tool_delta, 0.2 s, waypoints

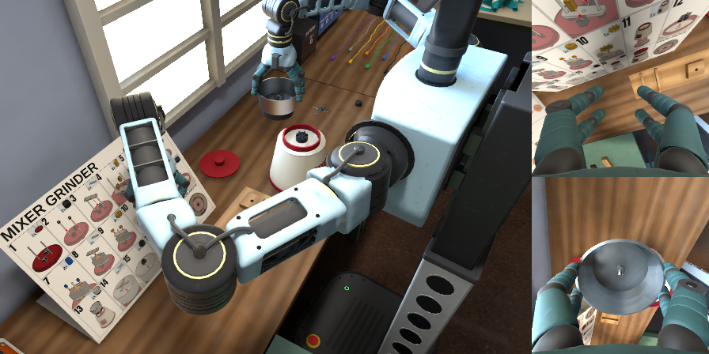R 31 586 922, -1 100 0, 97 1 -25, 105, tips 19 -59 132, 19 62 131, -19 61 132, -19 -61 132. L -217 614 545, 1 100 0, 76 0 65, 43, tips 19 30 131, 19 -30 131, -19 -29 131, -19 30 131. Base. Camera 815, 0 70 71, 100 0 0

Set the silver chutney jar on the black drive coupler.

R453547484499500500486t500517503i500470503m500471503r500530503 L500500500500500500501t500500500i500500500m500501500r500500500 B500500500
